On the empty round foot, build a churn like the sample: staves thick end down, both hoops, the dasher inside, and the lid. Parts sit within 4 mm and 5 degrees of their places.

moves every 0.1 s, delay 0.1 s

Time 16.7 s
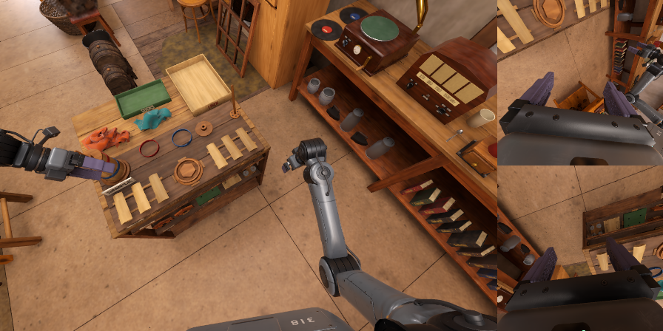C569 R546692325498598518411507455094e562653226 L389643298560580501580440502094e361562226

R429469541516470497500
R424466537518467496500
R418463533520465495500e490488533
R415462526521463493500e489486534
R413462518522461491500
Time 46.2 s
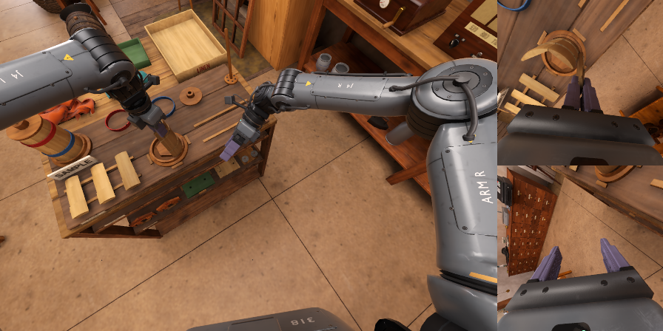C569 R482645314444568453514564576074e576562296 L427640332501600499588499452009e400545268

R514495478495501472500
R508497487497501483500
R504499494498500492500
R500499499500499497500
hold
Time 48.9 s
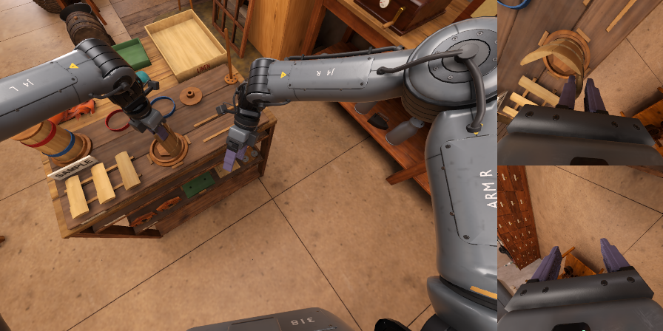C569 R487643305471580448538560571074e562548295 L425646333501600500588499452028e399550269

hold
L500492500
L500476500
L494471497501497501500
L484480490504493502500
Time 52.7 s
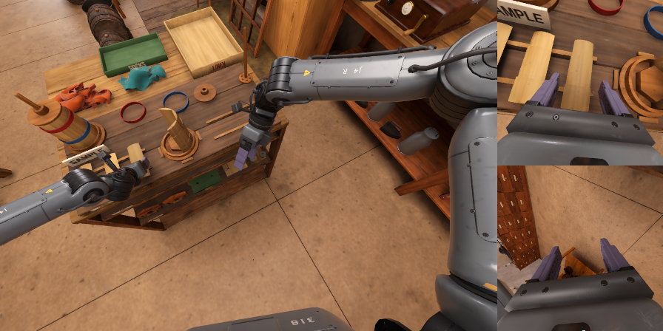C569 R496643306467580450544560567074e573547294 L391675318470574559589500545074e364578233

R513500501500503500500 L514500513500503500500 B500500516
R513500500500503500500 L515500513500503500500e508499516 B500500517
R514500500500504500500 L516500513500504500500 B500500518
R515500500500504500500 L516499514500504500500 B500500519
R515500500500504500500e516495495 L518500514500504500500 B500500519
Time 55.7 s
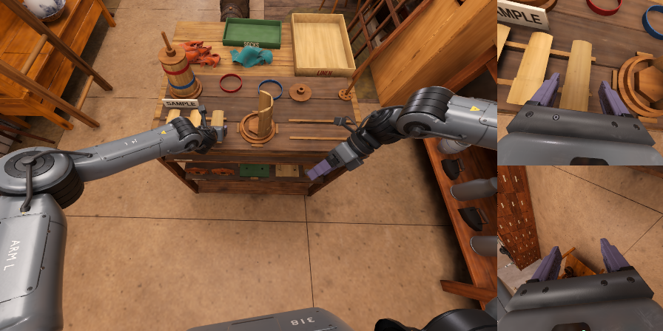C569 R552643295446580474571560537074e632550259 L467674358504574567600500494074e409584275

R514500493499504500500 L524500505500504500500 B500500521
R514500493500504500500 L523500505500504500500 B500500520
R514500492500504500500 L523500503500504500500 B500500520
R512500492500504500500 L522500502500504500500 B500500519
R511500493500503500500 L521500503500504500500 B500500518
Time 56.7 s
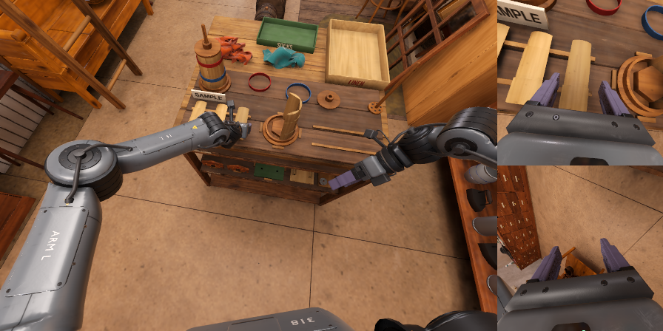C569 R567643287443580481576560526074e644563238 L492674361514575565598500480074e425586279

R508500494500503499500 L515501501500503500500 B500500513
R507500494500502499500 L514500501 B500500512
R507500495500502500500 L513500500500502500500 B500500511
R507500495500502500500 L512500500500502500500 B500500510
R506500495500502500500 L510501500500502500500 B500500509
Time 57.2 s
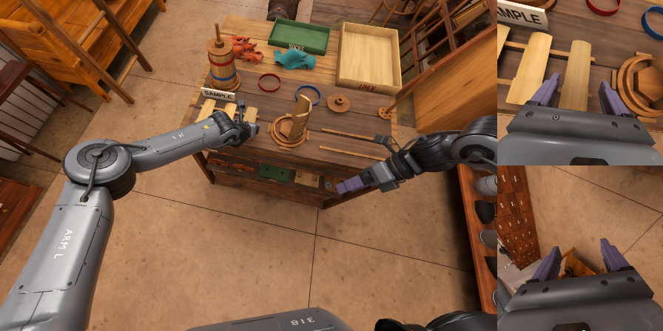C569 R571643283442580485577560522074e646571230 L500674362517574565597500475074e431587280

R505500497 L510500500500502500500 B500500509
R504500497500501500500 L508500500 B500500508
R504500497 L507499501500501500500 B500500506
R503500497499501500500 L506500500 B500500504
R502500498 L505500500500501500500 B500500504
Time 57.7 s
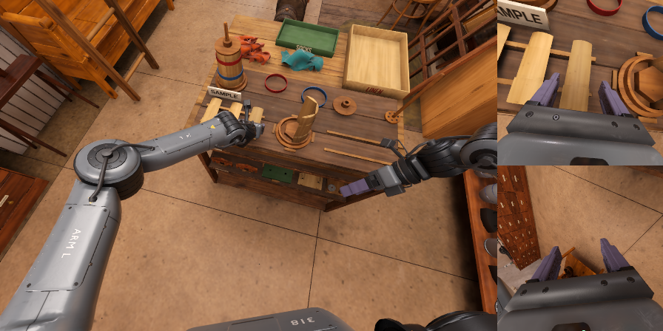C569 R574643281442580486578560520074e647577225 L505674362519574564596500472074e435588280

R501500499500501500500 L503500500
R501500500 L501500500 B500500502
hold
hold
R500500500500500500460
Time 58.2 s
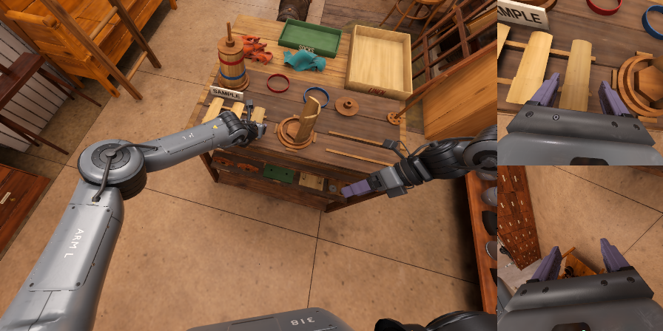C569 R575643281442580487578560518074e647578224 L507675362519574564596500471074e436588280

L500503502
L501506506
L502510509
L502514512500499500500
L502515513
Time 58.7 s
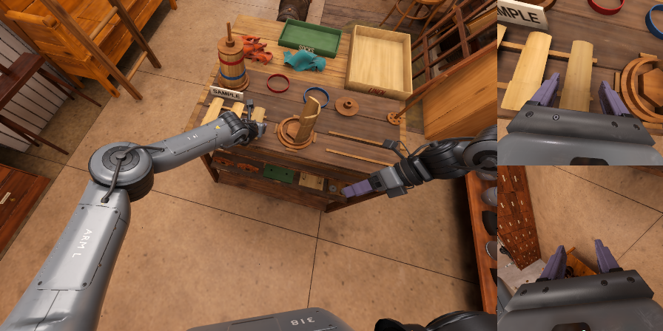C569 R575643281442580487578560518047e647578223 L507678365519574564596500471074e439590280

L502513513
L501509509
L500505504500500500468
L500503501
hold
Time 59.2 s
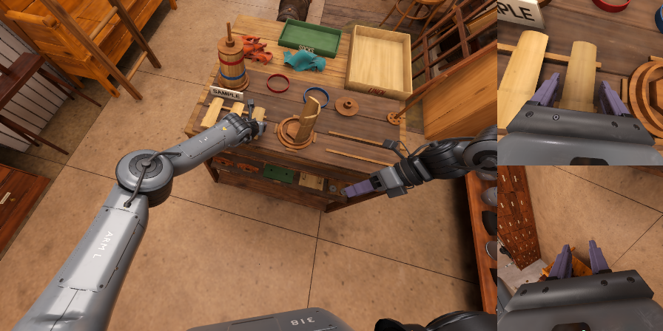C569 R575643281442580487578560518034e647578223 L508683370519575564596500472074e447595278

hold
hold
hold
hold
hold
R499500501 L500498501
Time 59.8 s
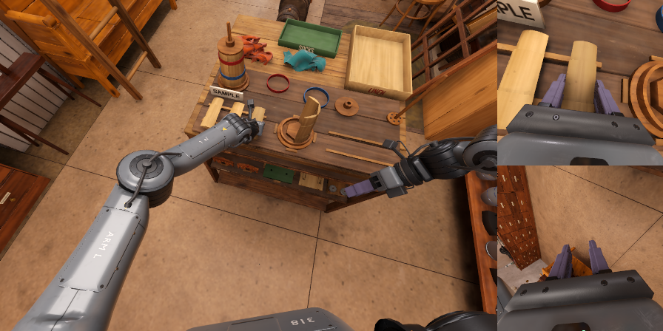C569 R575643281442580487578560518034e647578223 L508684370519575564596500472053e448595278

R495498508 L500493501
R490496517 L500485500
R482493531e493464538 L500475499502504497500
R474491543e486464550 L502467497504509494500
R467490549e480476554 L503469495507517489500
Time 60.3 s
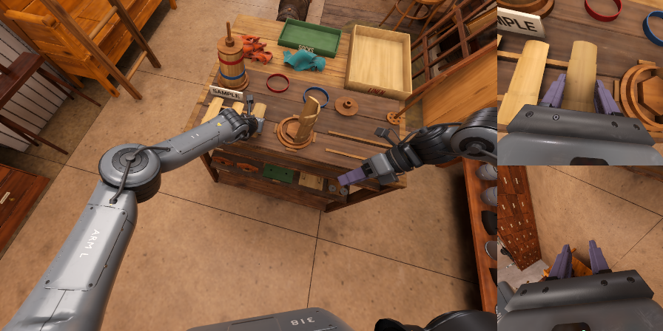C569 R569640291442580486578559518034e645568233 L508675369524572565595498468053e442591279

R465489550e474483553 L505474491510524484500
R466489551 L504476487514527482500
R467489552 L505476486517528481500
R467489552 L505476485518527479500
R468489552 L504475485519526479500
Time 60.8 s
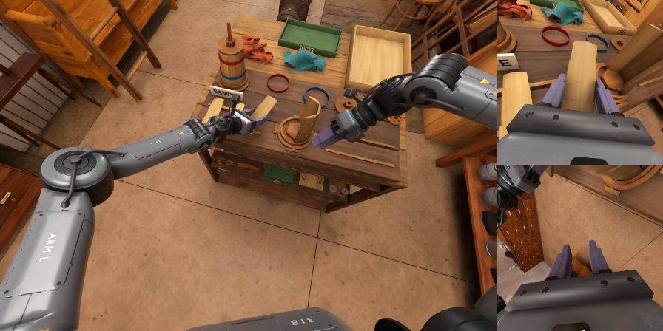C569 R550635320442580486578560518034e631557263 L511660363571543557567485427053e419590277

R468489552 L502475485520525479500
R468488551500500500500e452491536 L502476485520523478500
R468489550e447492533 L501480486517518481500
R470490548 L499486488513513486500
R477492537 L499493493508507492500
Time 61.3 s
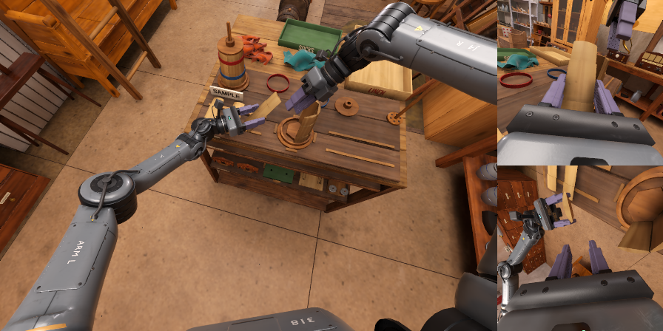C569 R532628348442580485578560518034e604552285 L512647356596496528528497404053e422607271

R485495525 L499499497503503497500
R494498513
hold
L501500500
hold
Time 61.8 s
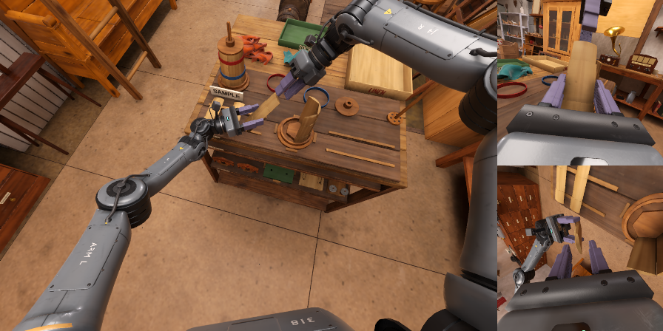C569 R526626358442580486578560518034e589552292 L511646354597490523523500403053e428613269

R500500500
hold
hold
R497504499
R494508499
R489512498499500500500
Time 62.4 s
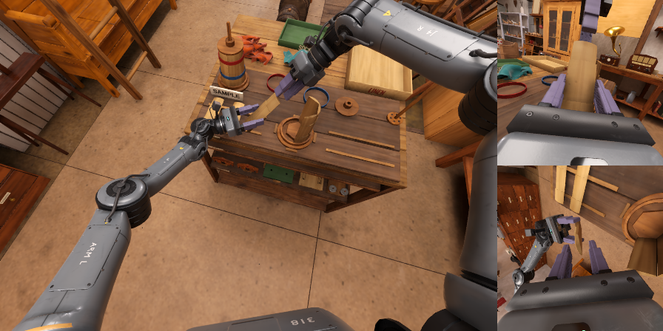C569 R526627358442580486578560518034e589553292 L511646354597490523523500403053e428613269

R487514497
R490512497
R495507499500500500466
hold
hold
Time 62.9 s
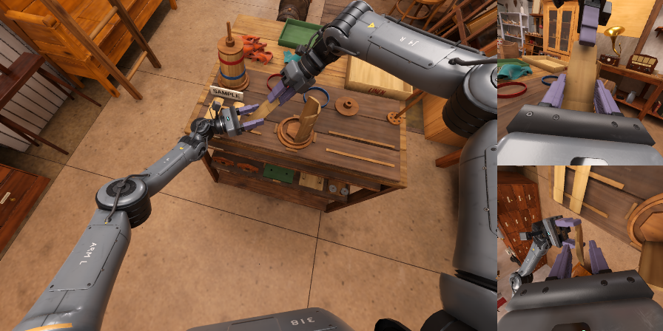C569 R521633357442580485578560518034e587556293 L511646354597490523523500403053e428613269

hold
hold
hold
hold
hold
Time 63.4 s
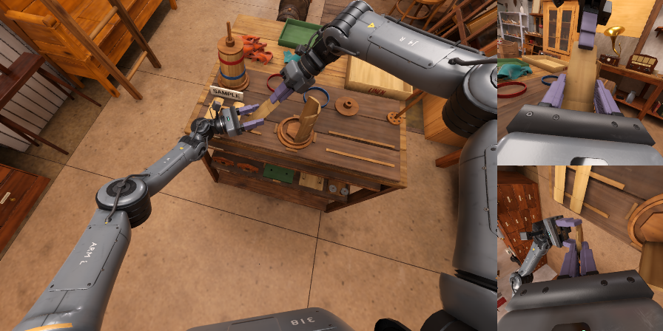C569 R521633357442580485578560518009e587556293 L511646354597490523523500403053e428613269

L500500500501500499521
R500501500500500500500
hold
R500500500
hold
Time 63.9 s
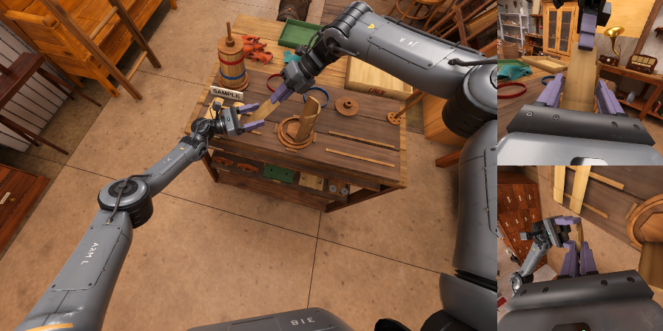C569 R521633357442580485578560518009e587556293 L511646354597490523523500403070e429613269

hold
L498500499
L485502497499499501500
R501500501499502499500 L472505496497498503500
R504502502496509493500 L467511499493494507500
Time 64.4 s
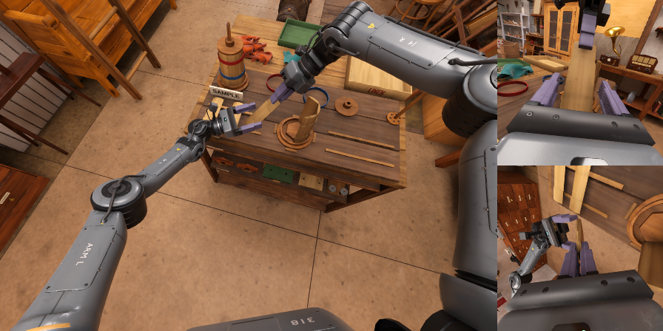C569 R521633357442580485578560518009e586556293 L507647354597491524524499403074e426613269

R509503505492517486500 L471516505489488512500
R515505509490528479500 L478521512484483517500
R520507511489536474500 L483524515482480520500
R521506510492533476500 L487521512485482517500
R518504509496527481500 L490516509489486513500
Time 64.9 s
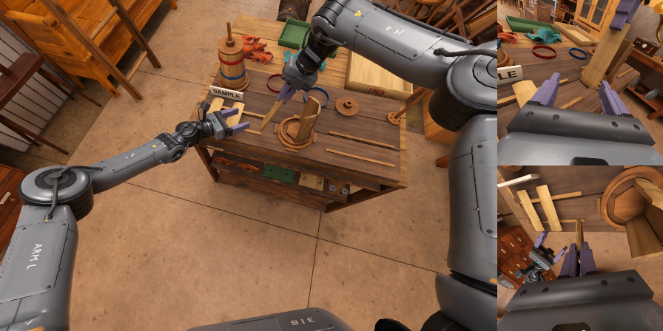C569 R529636361467594493590529468009e579554295 L494657358584526548552486416074e406596270

R517504508499524484500 L492513508490487511500
R518504509500525485500 L492513509490486511500
R522505511500534486500 L488517512488481514500
R525506513500542488500 L484521514486476517500
R522505512500540492500 L484521514486474518500e530485515
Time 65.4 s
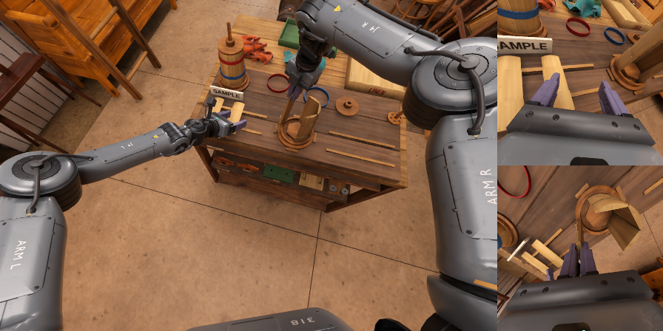C569 R540638366494600501562504421009e569554296 L488667364556556562579487440074e407586273

R518504510500532496500 L484519512488475517500
R512503507500520499500 L489512508492482512500
R507502504500509500500e497501500 L494507504496489506500
L497504502498495503500
hold
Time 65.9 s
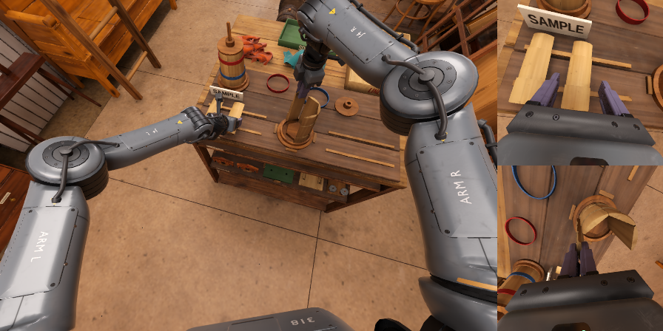C569 R547640370500600501523501403009e563560297 L481674369520574565596500471074e421583279

L501500500
hold
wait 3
R501500499
R501501498
R502502497 L501503502
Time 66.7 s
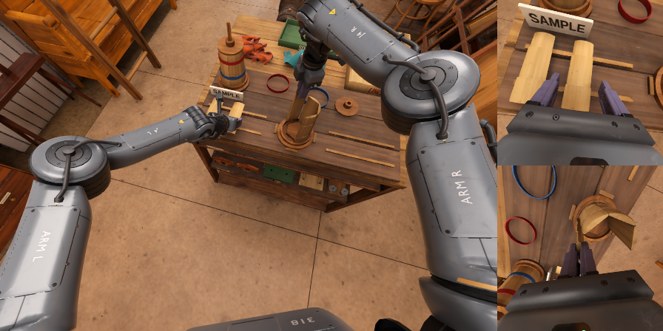C569 R547640370500600501524501403009e563559297 L481674369519574564596500472074e422583279

R502502497 L502507506
R501503498 L503511510
R501505499 L504514512
R500508499 L504515513
R500509499 L504514512500499500500
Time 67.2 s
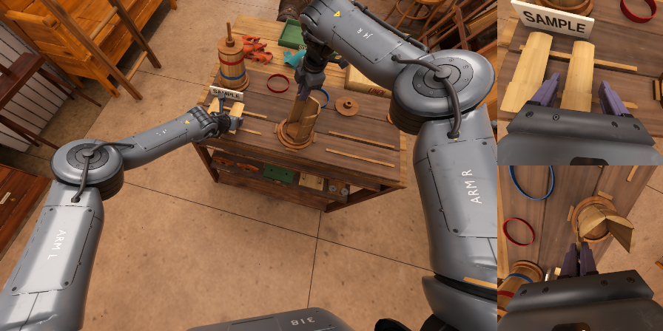C569 R548642369500600501524501403009e567559297 L483679373519574564596500472074e427587279

R500508500 L502510508
R500506500500500500525 L501505505500500500468
L500502503
hold
hold
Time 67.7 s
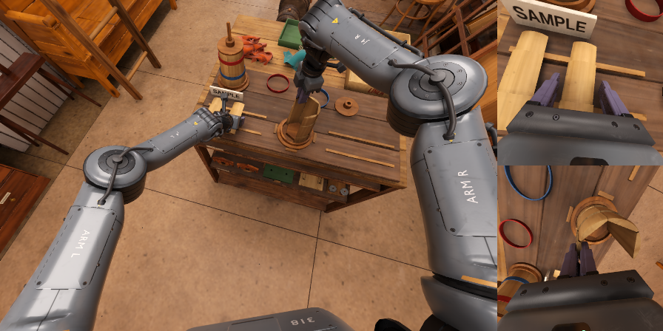C569 R548645369500600501524501403009e567561297 L484683377519574564596500472074e435592279

hold
hold
hold
hold
R500497500 L500499500
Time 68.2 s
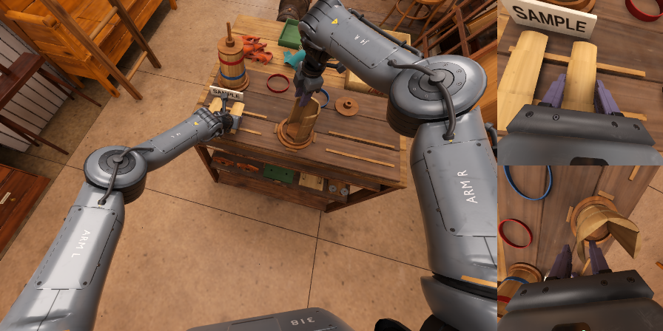C569 R548646368500600501524501403034e567561297 L484684377519574564596500472053e435592279

R500484500 L500493500
R499472500500498501500 L500485500
R495473498499490504500 L503474499502504498500
R490481495499480508500 L509467495504510494500
R484488492500468513500 L516469489507517489500
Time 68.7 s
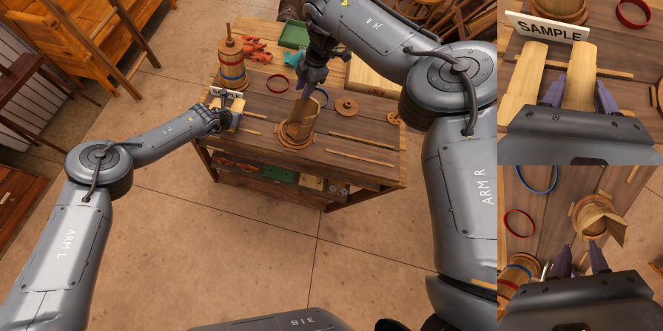C569 R546635368495600501534502406034e568556296 L485675376524572565595498468053e430588279

R480491490501458517500 L523474485511523484500
R478492488504455520500 L527477482514527482500
R478492488508454522500 L527477480516528481500
R479491488511455523500 L527476479518527480500
R478491489514458523500 L526475479519526479500
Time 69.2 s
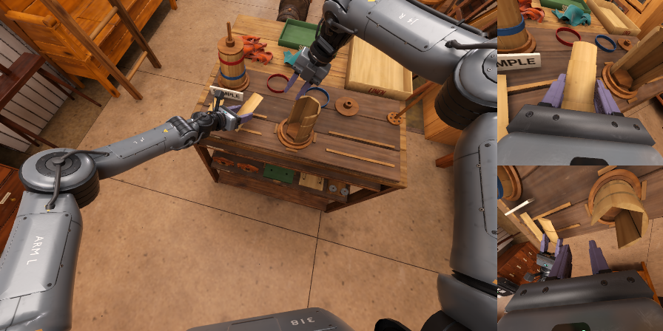C569 R535630362463593492587531461034e580552294 L499660367571543556567485427053e413588275

R481491491515464521500 L525476478520525478500
R485492492513471517500 L523476478520523478500
R491496495509483511500 L519480481517518481500
R496499498504493506500 L513486485513513486500
L507494491507507492500
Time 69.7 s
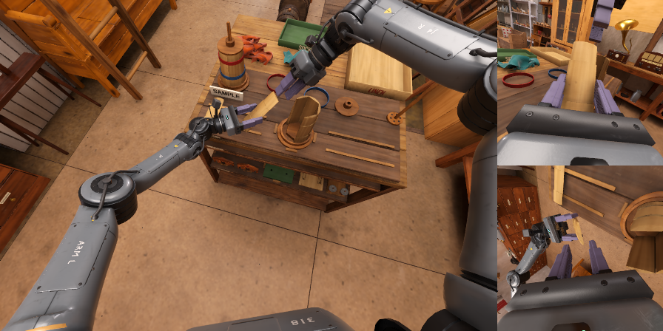C569 R527626358442580486578559518034e589553292 L510648356596496528528497404053e422608271

L502498496503502497500
L499499499501501499500
L500500500
hold
hold
